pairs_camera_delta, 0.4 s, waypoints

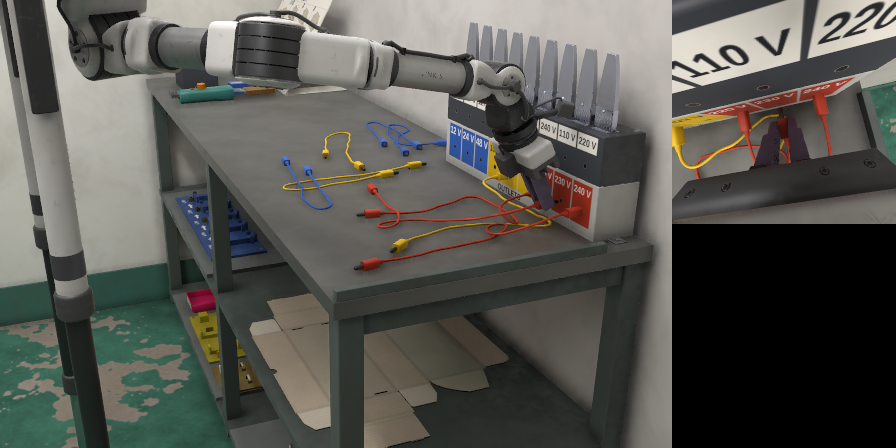R 341 -40 1314, 43 77 47, 35 33 -87, 13. Base. Camera 489, -1 -93 -36

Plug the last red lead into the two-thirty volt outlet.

position x=+5 y=-2 z=+1 grip=-13 | base forward=+0 left=+0 turn_left=+0.0
